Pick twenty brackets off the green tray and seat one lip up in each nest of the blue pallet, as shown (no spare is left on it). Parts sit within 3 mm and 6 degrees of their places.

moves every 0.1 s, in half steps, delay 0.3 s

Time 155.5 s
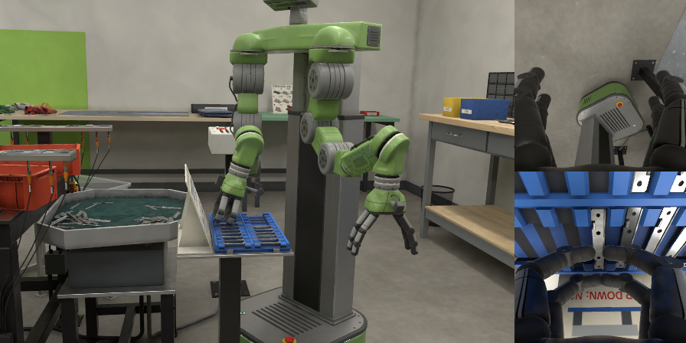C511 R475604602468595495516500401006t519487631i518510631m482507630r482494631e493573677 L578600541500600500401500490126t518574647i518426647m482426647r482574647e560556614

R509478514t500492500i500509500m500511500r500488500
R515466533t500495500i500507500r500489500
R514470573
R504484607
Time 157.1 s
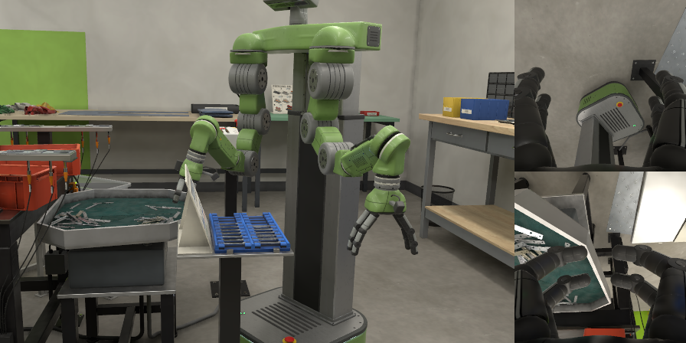C511 R436601639469595497510500401025t519479631i518520631m482520630r482480631e488577702 L578600541500600500401500490126t518574647i518426647m482426647r482574647e560556614

R376536540499512504500
R373518543499512504500
R369504544499510504500
R370500546499510504500
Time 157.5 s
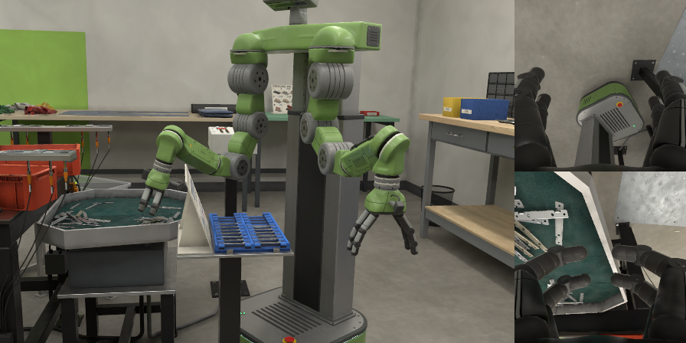C511 R410610643468595500502501400025t519479631i518520631m482520630r482480631e479578696 L578600541500600500401500490126t518574647i518426647m482426647r482574647e560556614

R370502546500510503500
R370510546500510503500
R376518543499510504500
R387524540499508504500
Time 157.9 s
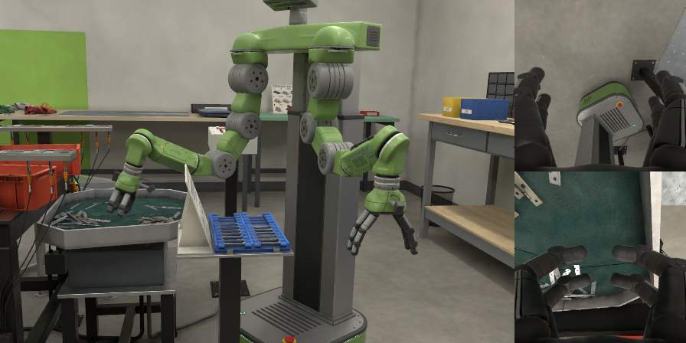C511 R380613653467594503493500400025t519479631i518520631m482520630r482480631e461574691 L578599541500600500401500490126t518574647i518426647m482426647r482574647e560556614

R418530530
R450530519499502501500
R478520509
hold
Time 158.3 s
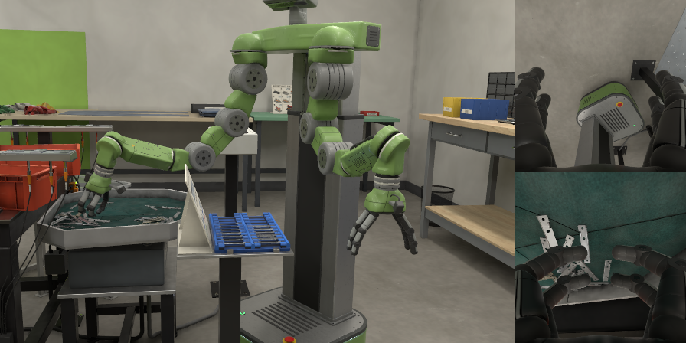C511 R358617661467594505488501401025t519479631i518520631m482520630r482480631e448568689 L578599541500600500401500490126t518574647i518426647m482426647r482574647e560556614

hold
hold
R499516501
R499530501
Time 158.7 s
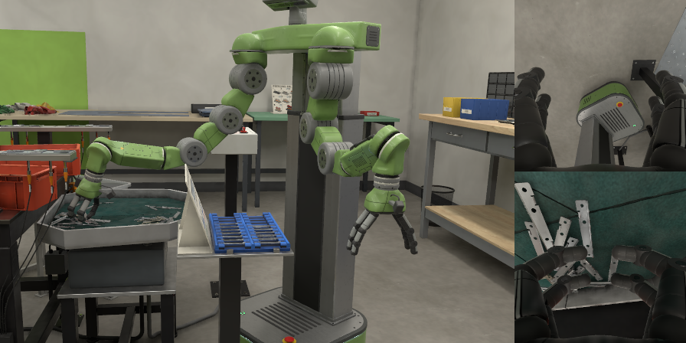C511 R351621663467594505487500401025t519479631i518520631m482520630r482480631e443565689 L578599541500600500401500490126t518574647i518426647m482426647r482574647e560556614

R501528501
R500516500
R501508499
R500502497
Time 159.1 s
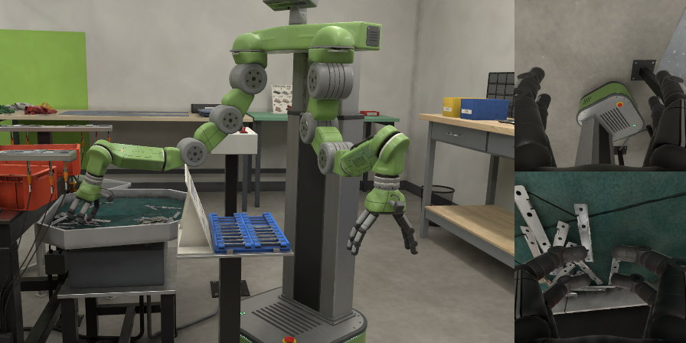C511 R351624663467594505487500401025t519479631i518520631m482520630r482480631e443565689 L578599541500600500401500490126t518574647i518426647m482426647r482574647e560556614

R501502493
R501502487t499500501
R499502486
R499500486t499501501
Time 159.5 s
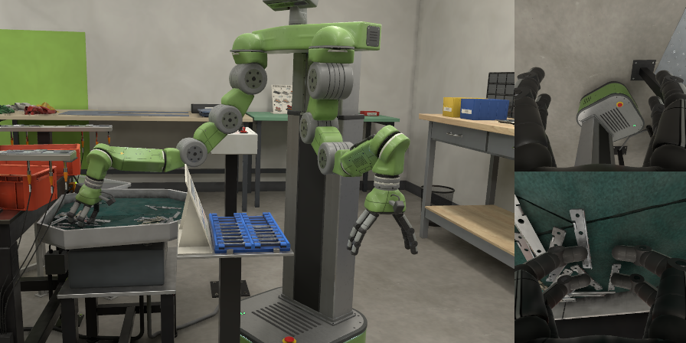C511 R351626663466594505487500401024t519480630i518520631m482520630r482480631e443565689 L578599541500600500401500490126t518574647i518426647m482426647r482574647e560556614

R498496490
R500492497
R502482510t500501500
R506476520t501500500
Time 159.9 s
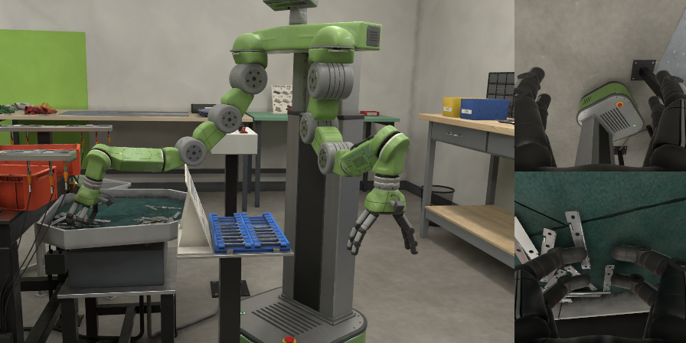C511 R350626660467594505487500401025t518479631i518520631m482520630r482480631e442564688 L578599541500600500401500490126t518574647i518426647m482426647r482574647e560556614

R508478524
R508484524
R505492515
R502498507
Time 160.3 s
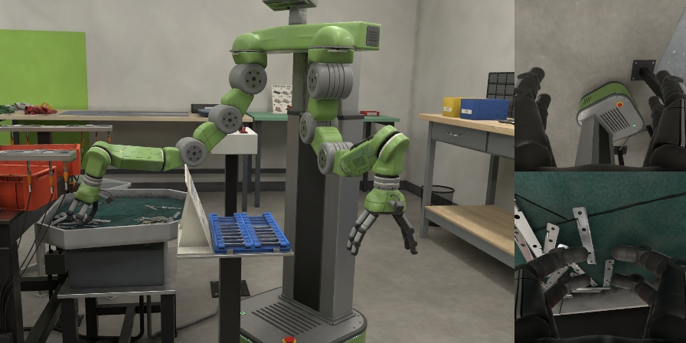C511 R351623662466594504487500401024t518480631i518520631m482520630r482480631e444565689 L578599541500600500401500490126t518574647i518426647m482426647r482574647e560556614

hold
hold
R499514501500494500500t500503500i500497500m500497500r500503500
R499528501500488500500t500505500i500495500m500495500r500505500
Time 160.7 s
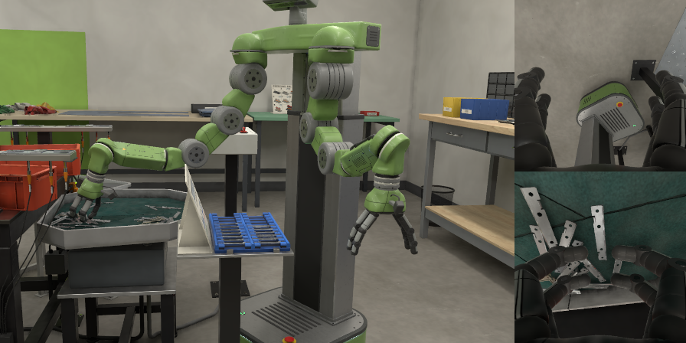C511 R352622664466594504487500401024t519480631i518520631m482520630r482480631e444566690 L578599541500600500401500490126t518574647i518426647m482426647r482574647e560556614

R499528501500488500500i500495500r500505500
R500518500t500504500i500495500m500495500r500505500
R501508501t500503500i500495500m500495500r500505500
Ri500495500m500495500r500505500
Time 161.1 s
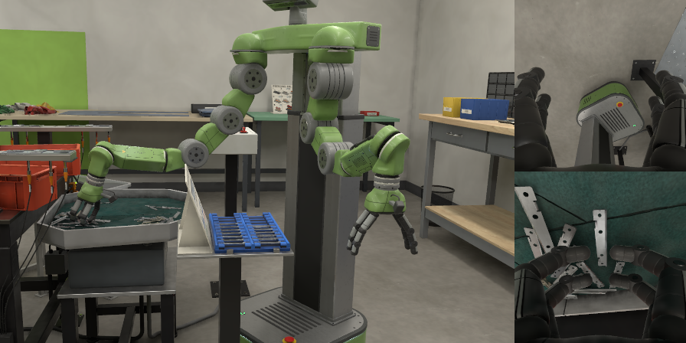C511 R351626664466594503492500400018t519483631i518517631m482517630r482483631e444566691 L578599541500600500401500490126t518574647i518426647m482426647r482574647e560556614

Rt500503500i500495500m500495500r500505500
Rt500503500i500501500m500495500r500505500
Rt500503500i500502500m500495500r500505500
Rt500499500m500495500r500505500
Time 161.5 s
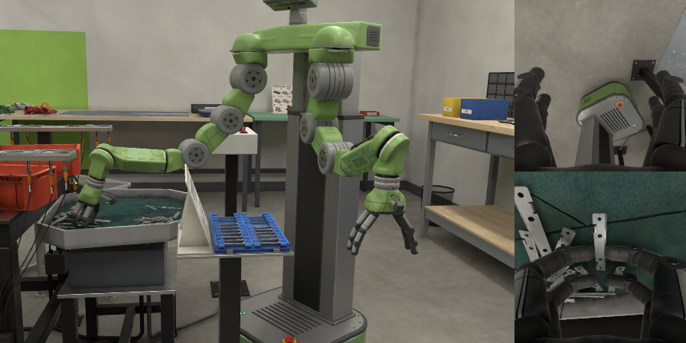C511 R351627664466594502494500400009t519487631i518512630m482511630r482489631e444566691 L578599541500600500401500490126t518574647i518426647m482426647r482574647e560556614

Rt500499500i500497499m500499499r500502499
Rt500502499i500494498m500497497r500504497
R501494501t500505498i500490496m500493495r500508494
R501486501i500491497m500493496r500506496
R501472501i500492497
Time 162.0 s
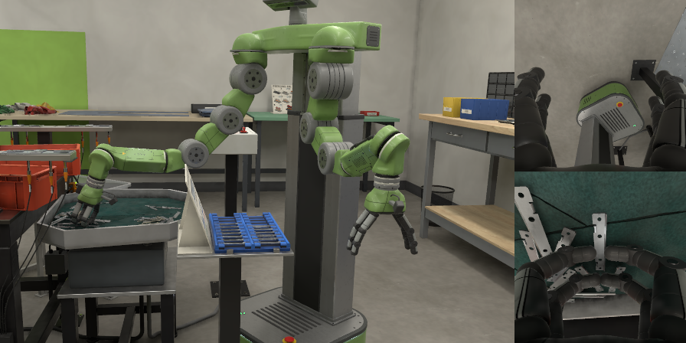C511 R351627664466594502494500400007t519489630i518512630m482507631r482493631e444566691 L578599541500600500401500490126t518574647i518426647m482426647r482574647e560556614

R501462501t500504498i500495498m500497499r500503499
R501470501i500496498r500502499
hold
hold
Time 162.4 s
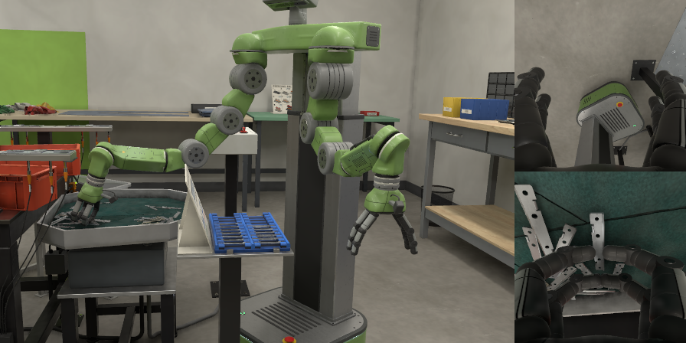C511 R351623664466594502494500400006t519488631i518510631m482506629r482494630e444566691 L578599541500600500401500490126t518574647i518426647m482426647r482574647e560556614

hold
R518482495
R541466486
R575464475500498500500r500503498
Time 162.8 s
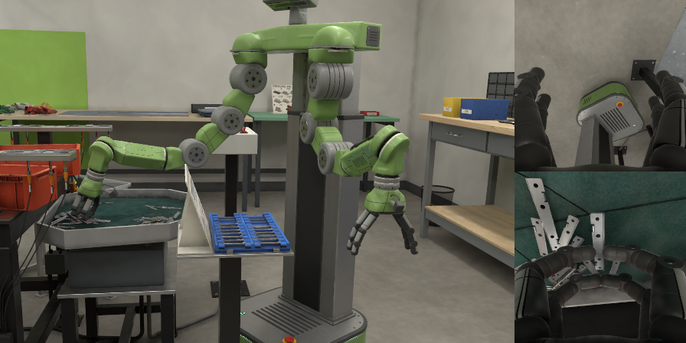C511 R351621664466594502494500400006t519488631i518511631m482506630r482494630e444566691 L578599541500600500401500490126t518574647i518426647m482426647r482574647e560556614

R605470464500496500500t500504497i500494497m500496498r500504498
R624478457500494500500t500505497r500505498
R629486456500494500500i500493496m500494497r500506497
R630494454501494499500t500506496i500492495r500506496
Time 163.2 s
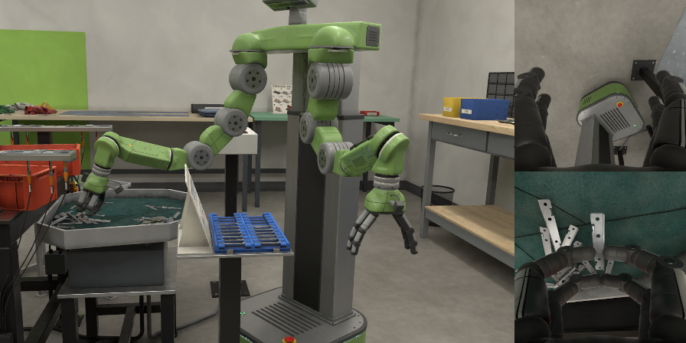C511 R362615661466594502495500400006t519488631i518511631m482506630r482494630e455571691 L578599541500600500401500490126t518574647i518426647m482426647r482574647e560556614

R631498453500492497500i500491495m500493496r500507496
R630494454500492497500
R630486457500492497500
R627466460499492499500
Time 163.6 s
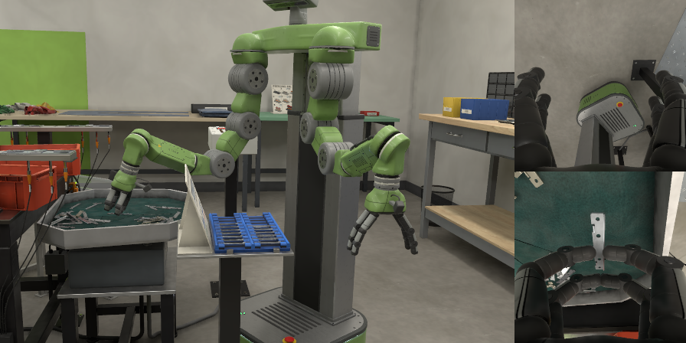C511 R386612652465594501498500400006t519488631i518511631m482506630r482494630e468576693 L578599541500600500401500490126t518574647i518426647m482426647r482574647e560556614

R625452468499492499500
R627450481500492497500
R630458492501492499500
R636472498501494499500
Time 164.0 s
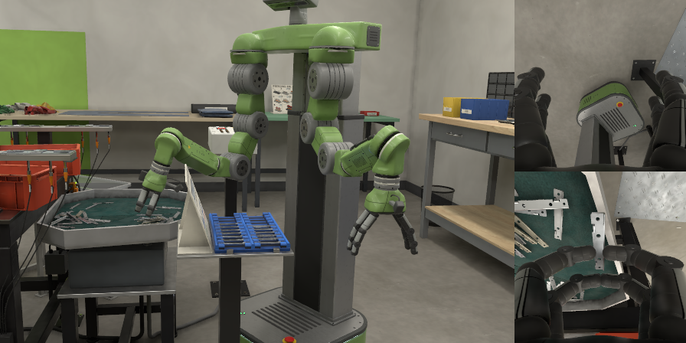C511 R412609643465594498504500400006t519488631i518511631m482506630r482494630e481579697 L578600541500600500401500490126t518574647i518426647m482426647r482574647e560556614

R637484499500494497500
R639490498500494497500
R637490491500494497500
R623490461500496497500
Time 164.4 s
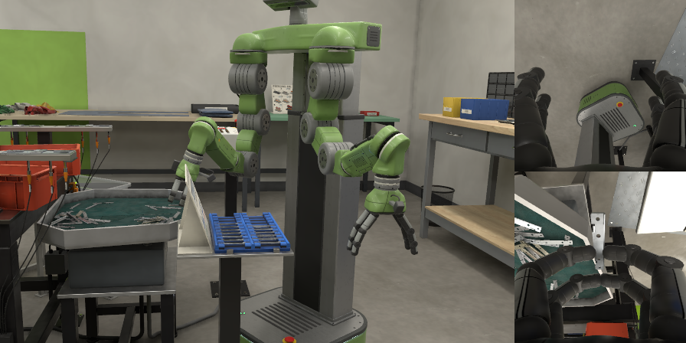C511 R443600640465594497510500401006t519488631i518511631m482506630r482494630e491577706 L578600541500600500401500490126t518574647i518426647m482426647r482574647e560556614

R611492431
R603494410
R600498404
R597500404
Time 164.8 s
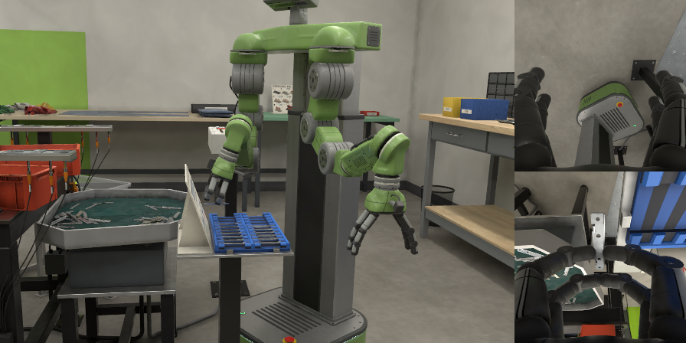C511 R467598636465594495513500401006t519488631i518511631m482506630r482494630e492574707 L578599541500600500401500490126t518574647i518426647m482426647r482574647e560556614

R589502413
R570514434
R548524457
R526526478
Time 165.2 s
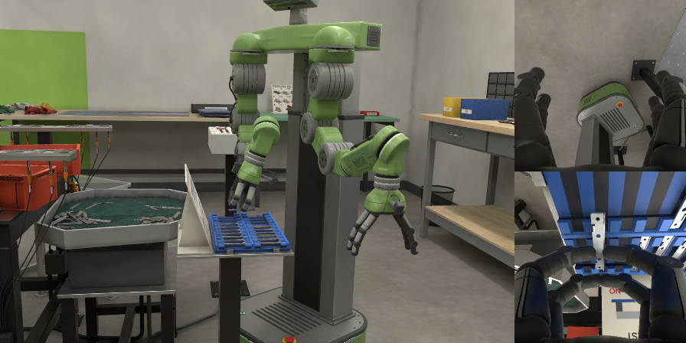C511 R490598614465594496513501401006t519488631i518511631m482506630r482494630e498567684 L578600541500600500401500490126t518574647i518426647m482426647r482574647e560556614

R511522491
R503512500499498499500i500493497m500494497r500506497
R501502501t500504497i500495498m500497498r500503498
Ri500496499m500498499r500502499
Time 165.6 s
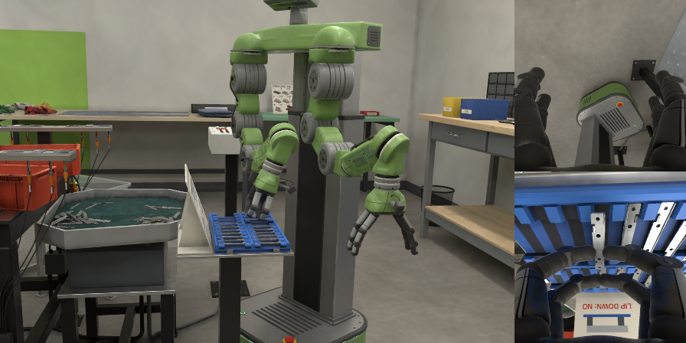C511 R498602606465594496513501401006t519488631i518511631m482506630r482494630e500569678 L578600541500600500401500490126t518574647i518426647m482426647r482574647e560556614

Rt500503498i500496498
Rt500502499r500502499
Rt500501499i500499499m500499499r500501499
R499498501t500499500i500501500m500501500r500499500
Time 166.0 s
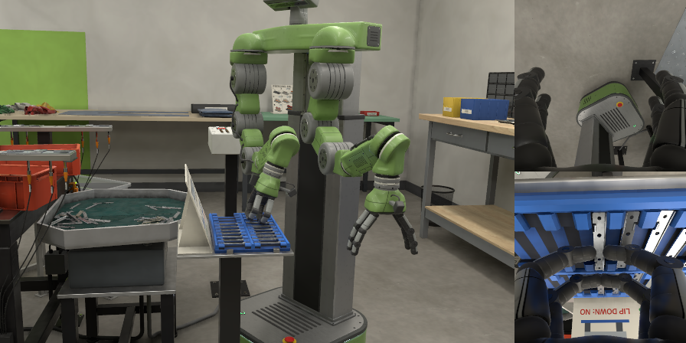C511 R499604605466594495514500401006t519489630i518511632m482506630r482494630e500570678 L578600541500600500401500490126t518574647i518426647m482426647r482574647e560556614

R499496501t500498500
Rt500497500i500502500m500502500r500498500
R500496503t500495500i500505500m500507500r500492500
R499490504t500492500i500509499m500512500r500488500
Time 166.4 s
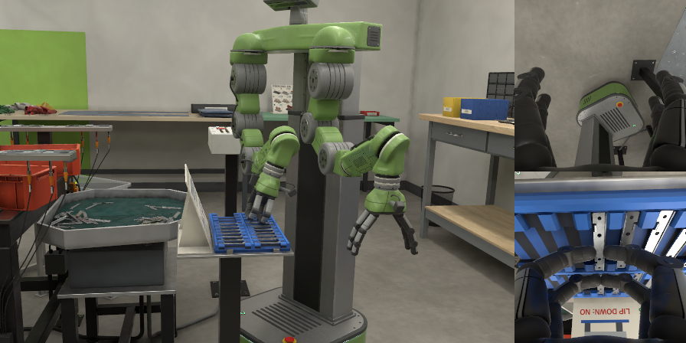C511 R499604605466594495514500401006t519489630i518511631m482507630r482493630e500570678 L578600541500600500401500490126t518574647i518426647m482426647r482574647e560556614

R491476513t500494500i500507499
R474466528
R447472554r500497500
R422486578
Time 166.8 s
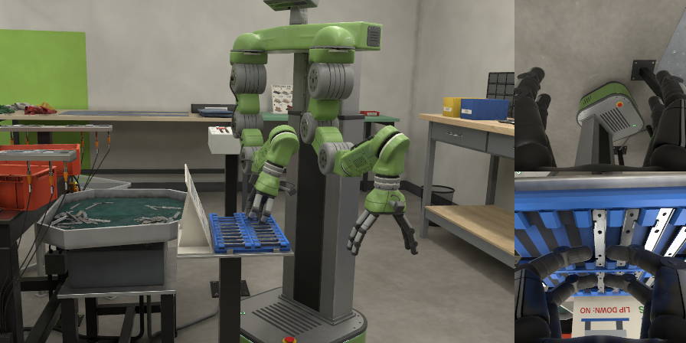C511 R498603605466594495514500401016t519483630i518515631m482513630r482487630e500569678 L578600541500600500401500490126t518574647i518426647m482426647r482574647e560556614

R410496591
R404498594
R403502596
R401506591
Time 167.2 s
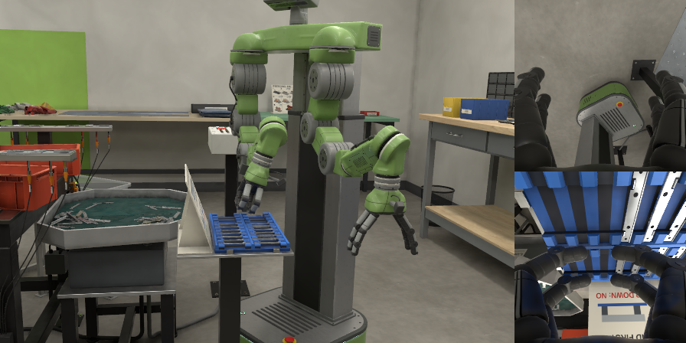C511 R488597615467594495514499401024t519480630i518520631m482520630r482481630e496568689 L578600541500600500401500490126t518574647i518426647m482426647r482574647e560556614

R391508562
R375508526501498501500
R367506499500482503500
R366502485499462504500
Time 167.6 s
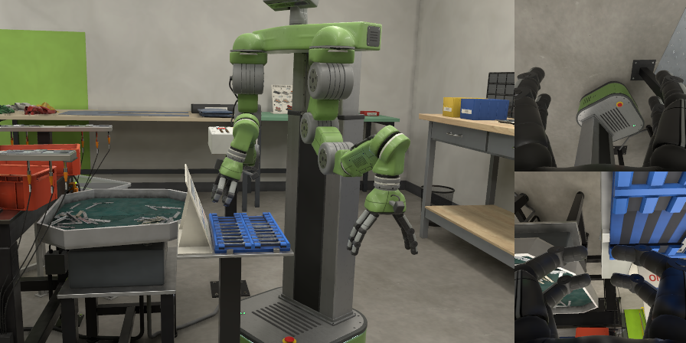C511 R466598637467594494515499401024t519480630i518520631m482520630r482480630e492573709 L578599541500600500401500490126t518574647i518426647m482426647r482574647e560556614

R372504471495446506500
R377512462493436505500
R385528465492432506500
R393540477492432506500
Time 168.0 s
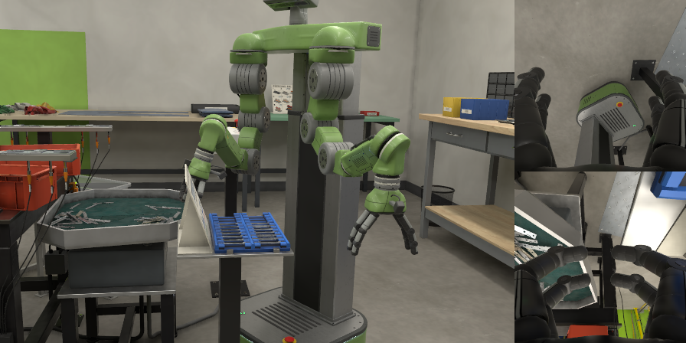C511 R439599636468594488532499405024t519480630i518520631m482520630r482480630e488576703 L578600541500600500401500490126t518574647i518426647m482426647r482574647e560556614

R400544508492434506500
R411540540492434506500
R439530572492432506500
R467520592493432505500
